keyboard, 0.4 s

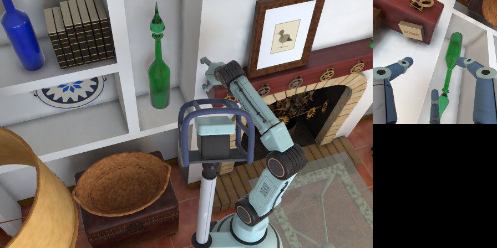R 138 1143 1030, -18 73 66, -98 -6 -20, 96, tips 0 -57 146, 48 28 147, -48 28 147. Camera 2007, 3 83 56, 100 -3 0

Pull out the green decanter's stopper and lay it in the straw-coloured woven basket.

> a75 r12 w19 i15 q4 j3
